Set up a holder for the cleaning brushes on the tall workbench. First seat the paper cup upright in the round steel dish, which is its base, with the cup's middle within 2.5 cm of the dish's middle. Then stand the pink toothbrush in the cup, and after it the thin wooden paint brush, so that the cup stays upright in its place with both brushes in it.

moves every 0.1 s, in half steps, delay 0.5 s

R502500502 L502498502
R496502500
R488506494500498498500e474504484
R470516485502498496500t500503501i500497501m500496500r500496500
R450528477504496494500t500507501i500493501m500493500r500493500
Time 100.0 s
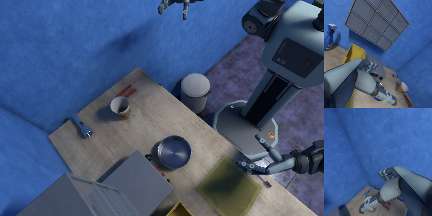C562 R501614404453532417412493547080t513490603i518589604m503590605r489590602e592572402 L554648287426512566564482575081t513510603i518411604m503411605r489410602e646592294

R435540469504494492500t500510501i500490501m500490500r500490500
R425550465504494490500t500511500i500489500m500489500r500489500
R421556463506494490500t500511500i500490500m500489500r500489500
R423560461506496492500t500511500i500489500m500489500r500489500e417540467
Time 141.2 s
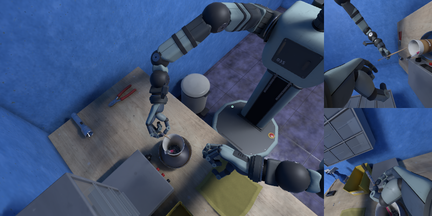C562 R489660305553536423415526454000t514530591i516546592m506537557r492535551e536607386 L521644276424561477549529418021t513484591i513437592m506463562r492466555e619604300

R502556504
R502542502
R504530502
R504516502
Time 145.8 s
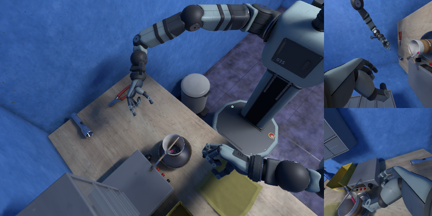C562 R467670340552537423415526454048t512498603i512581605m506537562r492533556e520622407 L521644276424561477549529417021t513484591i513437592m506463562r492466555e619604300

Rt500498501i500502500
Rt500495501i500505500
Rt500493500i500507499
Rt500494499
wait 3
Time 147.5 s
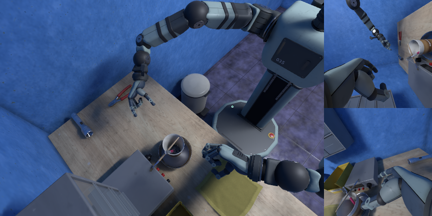C562 R468670338547541422412530462048t512497605i512580605m506537562r492533556e523616404 L520644276424561477549529417021t513484591i513437592m506463562r492466555e619604300

R522500480524528488500t500509500i500495500e551488449
R524500478522528488500t500502500i500496500
R524498476522528486500t500503500i500498500
R522498476522528484500i500496500
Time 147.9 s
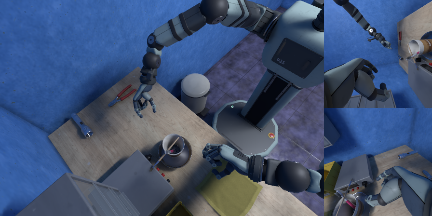C562 R472670333533554423408537486029t512510605i512567605m506537562r492533556e535603392 L521644276424561477549529418021t513484591i513437592m506463562r492466555e619604300

R522500476520526482500t501507498i501492498m500500499r500501498
R522502478518526480500t500502500i500499500m499500500r500501500
R522502478516526478500i500502500
R522502476514526476500m500500501r500500501
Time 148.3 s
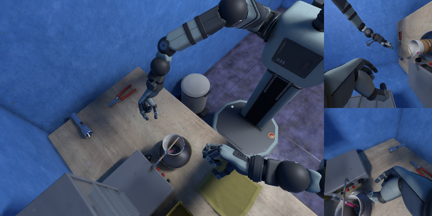C562 R476671329523565427412546513017t512519605i513559605m506537562r492533556e547599382 L521644276424561477549529418021t513484591i513437592m506463562r492466555e619604300

R522506476512528474500
R524512476510526474500
R524514476506526474500
R526518476504526472500
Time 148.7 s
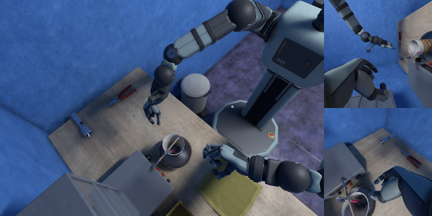C562 R480672324520571433423554534010t513523604i513554604m506537561r492534555e551599377 L521644275424561477549529418021t513484591i513437592m506463562r492466555e619604300

R526522476502524472500
R522526478500522474500
R520524482498520478500
R516518490498514484500
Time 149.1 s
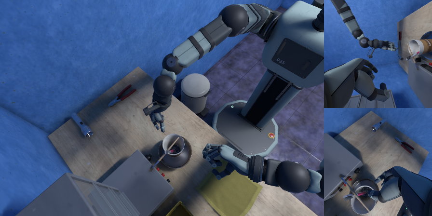C562 R484674317521574436446563555013t513521605i513558605m506537562r492534556e547603377 L521644275424561477549529418021t513484591i513437592m506463562r492466555e619604300

R512510494498508490500
R506504500498504496500
R504500502
hold
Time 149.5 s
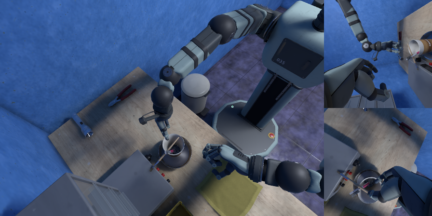C562 R489679312523570432470571563013t513521605i513558605m506537562r492534556e540611378 L521644275424561477549529418021t513484591i513437592m506463562r492466555e619604300

hold
hold
hold
R504500504
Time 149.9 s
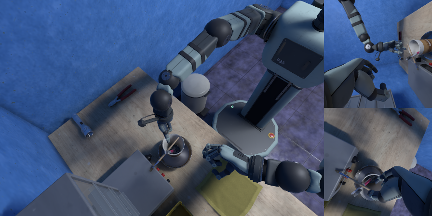C562 R490681310523567430478574564013t513521605i513558605m506537562r492534556e538615378 L521644276424561477549529418021t513484591i513437592m506463562r492466555e619604300

hold
hold
hold
hold
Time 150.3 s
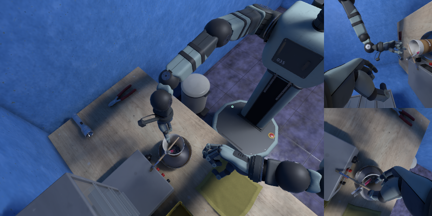C562 R490681310524567430478574564013t513521605i513558605m506537562r492534556e538615378 L521644276424561477549529418021t513484591i513437592m506463562r492466555e619604300

hold
hold
hold
hold
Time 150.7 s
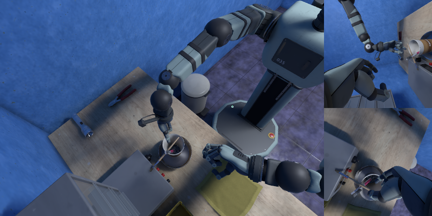C562 R490681310524567430478574564013t513521605i513558605m506537562r492534556e538615378 L521644276424561477549529418021t513484591i513437592m506463562r492466555e619604300

R504502502
R506506500
R508510496498500502500
R512512492
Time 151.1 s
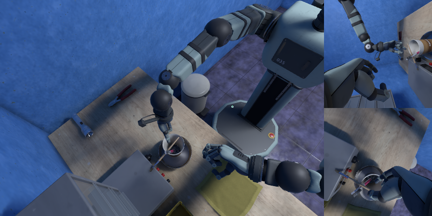C562 R490681310524567430478574564013t513521605i513558605m506537562r492534556e538615378 L521644275424561477549529418021t513484591i513437592m506463562r492466555e619604300

R514514492
R516516492500498502500
R516514494
R514508496
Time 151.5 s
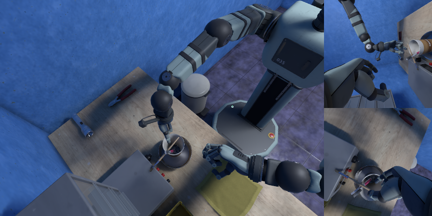C562 R490682310524567430478574564013t513521605i513558605m506537562r492534556e538615378 L521644276424561477549529418021t513484591i513437592m506463562r492466555e619604300

R510504498
hold
R504500502
Rt500503500i500499500
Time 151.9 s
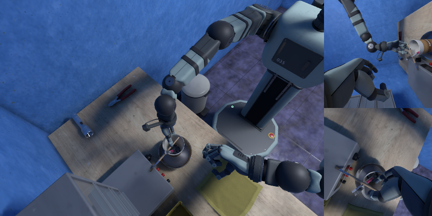C562 R493686307523567430476574563013t513521605i513558605m506537562r492534556e539616376 L521644275424561477549529418021t513484591i513437592m506463562r492466555e619604300

Rt500506500i500496500
Rt500506500
Rt500505500i500496500
Rt500505500i500496500
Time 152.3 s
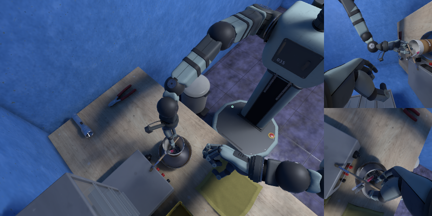C562 R494687306523567430476574563013t513521605i513558605m506537562r492534556e540616375 L521644275424561477549529418021t513484591i513437592m506463562r492466555e619604300

Rt500505500i500496500
Rt500505500i500496500
Rt500505500i501496500
Rt500505500i501496500
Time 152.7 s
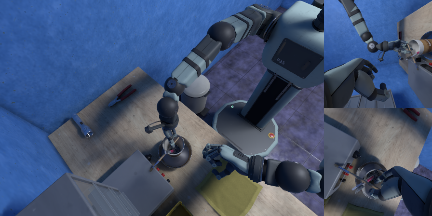C562 R494687306523567430476574563007t513526605i513554605m506537562r492534556e540616375 L521644275424561477549529418021t513484591i513437592m506463562r492466555e619604300

Rt500505500i501495500
Rt500503499i500498499
Rt501507497i501494497m500500498r500500498
Rt501510495i501490495m500500497
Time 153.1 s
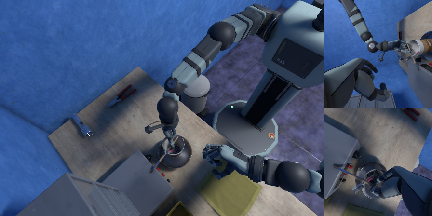C562 R494687306523567430476574563000t513532605i513550605m506537562r492534556e540616375 L521644275424561477549529418021t513484591i513437592m506463562r492466555e619604300

Ri501491497r500500497
Rt500507497i501494498m500500497
Rt500508497i501492498m500500497r500500498
Rt500499501i500501501m500500503r500499503
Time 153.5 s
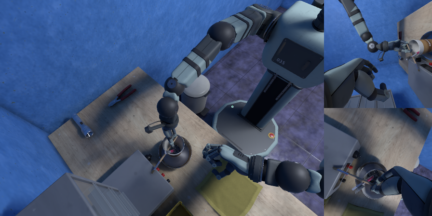C562 R494687306523567430476574563000t513534605i514548606m506537562r492534556e540616375 L521644275424561477549529418021t513484591i513437592m506463562r492466555e619604300

Rt500500501i500499501
Ri500497501r500500503
Ri500495500
Rt501506498i501494498
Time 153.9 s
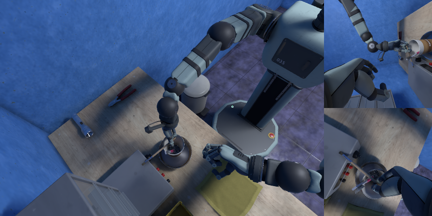C562 R494687306523567430476574563000t513537603i514545604m506537559r492534553e540616375 L521644275424561477549529418021t513484591i513437592m506463562r492466555e619604300

Rt501513496i502488496m500500497r500500498
Rt502517494i503485494
Rr500500497
Rt503519494i503486494m500500497
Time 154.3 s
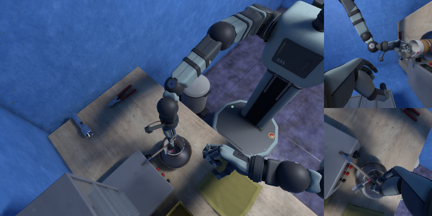C562 R494687306523567430476574563000t512536605i514546606m506537562r492533555e540616375 L521644275424561477549529418021t513484591i513437592m506463562r492466555e619604300

Rt503521494i503485494r500500498
Rm500500497r500500498
Rm500500497r500500498
Rr500500498
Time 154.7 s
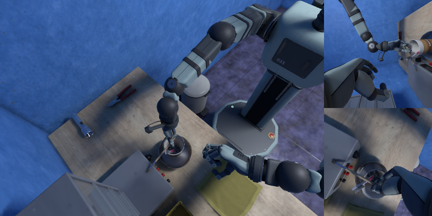C562 R494687306523567430476574563000t511535605i514542605m506537560r492534554e540616375 L521644275424561477549529418021t513484591i513437592m506463562r492466555e619604300

Rt506522493m500500498r500500498
Rm500500498r500500498
hold
hold
